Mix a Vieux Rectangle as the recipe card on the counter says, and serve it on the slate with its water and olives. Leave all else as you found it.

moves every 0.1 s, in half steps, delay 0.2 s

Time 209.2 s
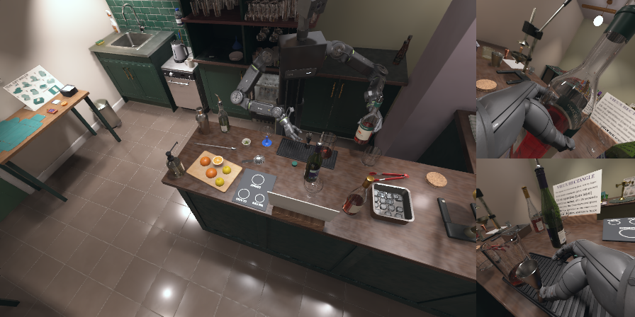C551 R566757488574565484478501402050t513508605i520571606m505571605r491534555l482533550e474727558 L645717459427536441437501578070t511504604i516418606m503426607r488425603l477421590e696714570

R486506438503468564500t500499500
R498514427504462560500m500501500
R504518419503456557500
R509526413501452553500e565454411 L499494504500500500500
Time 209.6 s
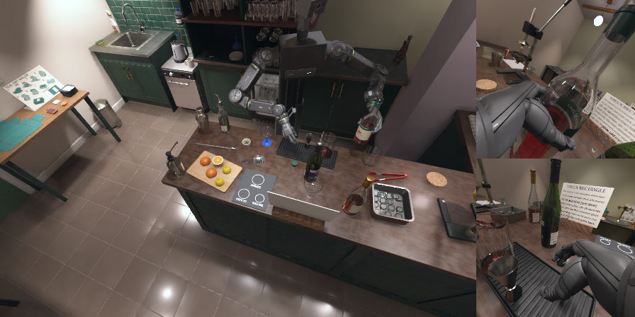C551 R561758480547588493493496400049t512508604i520570606m505570605r491534555l482533550e477719544 L646717459427536441437500578070t512504604i516417606m503426607r488425603l477421590e695715570

R507534409499450549500e572458418
R501542410495452544500e571466433
R492546415492454539500 L498494506
R484542434489464529500
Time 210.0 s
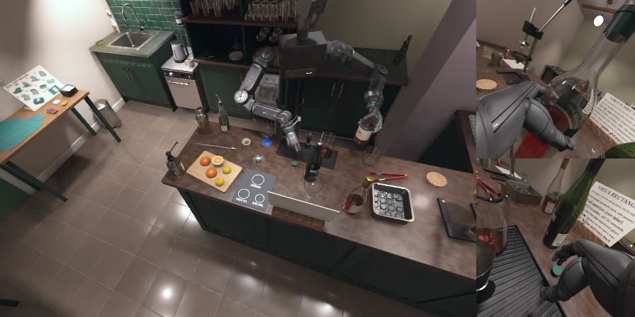C551 R561764465519598503521499402050t512508604i520570606m505571605r491534555l482533550e488712531 L646717458427536441437500578070t512504604i516417606m503426607r488425603l477421590e696715570

R480534456490474520500
R484520478493486510500
hold
hold
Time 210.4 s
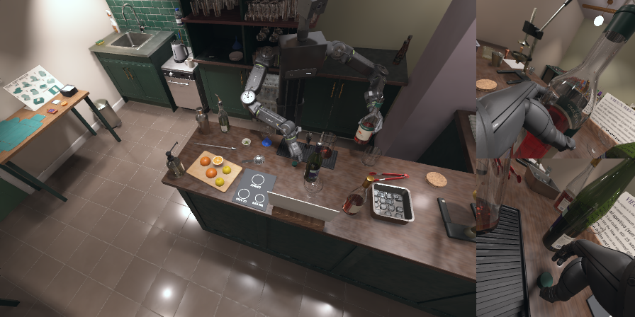C551 R559771454502600502541501409050t512508604i520570606m505571605r491534555l482533550e495711526 L646717458427536441437500578070t512504604i516417606m503426607r488425603l477421590e696715570

R498500503
hold
hold
hold
